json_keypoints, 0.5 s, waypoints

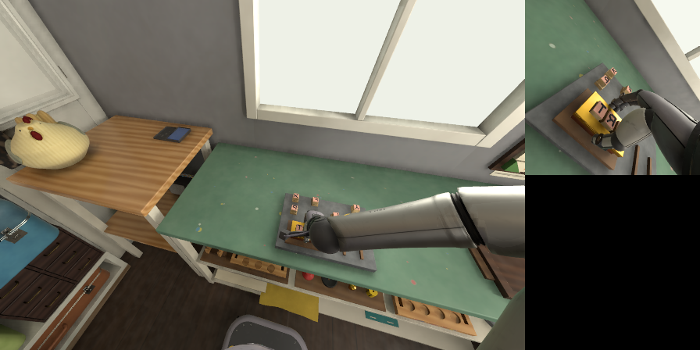R 412 -54 57, -1 3 -100, 100 -2 -1, 46, tips 13 9 105, 20 68 105, 6 68 105, -9 36 47. Base. Camera 129 18 574, 67 17 -72, 25 -97 0
{"arm": {"points": [413.6, -57.2, 176.5, 379.2, -53.0, 56.9, 445.6, -54.3, 56.2], "thumb": [13.0, 9.2, 104.5], "index": [19.9, 68.1, 105.3], "middle": [6.4, 68.2, 104.8], "ring": [-9.0, 35.7, 46.8]}, "base": [0.0, 0.0, 0.000]}

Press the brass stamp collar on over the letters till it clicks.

{"arm": {"points": [413.2, -57.4, 172.5, 386.7, -53.1, 52.8, 438.2, -54.2, 52.4], "thumb": [14.8, 32.0, 100.5], "index": [18.9, 57.2, 104.0], "middle": [5.8, 56.4, 102.0], "ring": [-9.1, 35.8, 46.8]}, "base": [0.1, 0.6, 0.000]}
